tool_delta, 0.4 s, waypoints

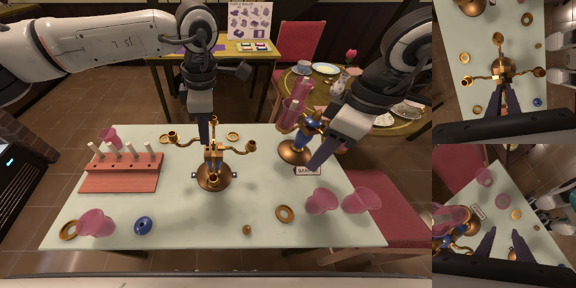R 253 325 223, 0 100 0, -71 0 -71, 45. L -32 329 301, 0 100 0, 3 0 -100, 13. Base. Head 0 50. Camera 552, 0 77 64, 100 0 0

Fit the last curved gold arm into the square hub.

R500500500500500500500 L500501508500501502487 B500500500
